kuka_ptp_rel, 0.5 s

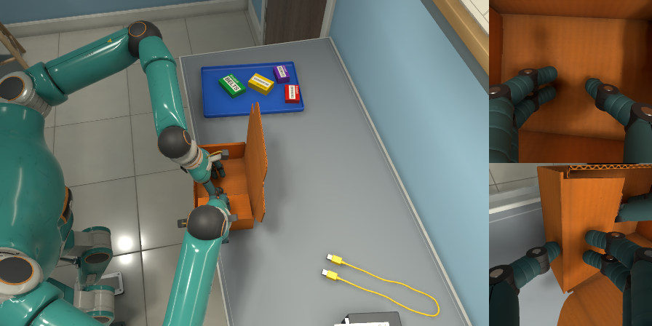R joints 87 64 -31 114 89 -85 -20, 527 -111 71, 20 46 -87, 4 88 47, 23, tips 0 -19 145, 12 22 145, -12 20 145. L joints 130 47 -87 109 -103 82 -4, 536 20 23, 40 4 -92, -9 -99 -9, 29, tips 0 24 146, 12 -21 147, -12 -23 147. Torso joints 312. Base. Camera 466 -568 991, 13 54 -83, 98 -21 1

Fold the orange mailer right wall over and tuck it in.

R: PTP_REL {A1 0.73, A2 -0.98, A3 -1.41, A4 -0.53, A5 -0.85, A6 -0.82, A7 0.35}
R: GRIP(19.3)
R: SET_thumb({thumb_x 0.0, thumb_y 1.0, thumb_z 0.0})
R: SET_index({index_x 0.0, index_y -1.0, index_z 0.5})
L: PTP_REL {A1 -0.44, A2 2.02, A3 -0.21, A4 -0.22, A5 0.75, A6 0.93, A7 -1.03}
L: GRIP(28.3)
L: SET_thumb({thumb_x 0.0, thumb_y -2.7, thumb_z 0.4})
L: SET_middle({middle_x 0.0, middle_y 5.3, middle_z -1.5})
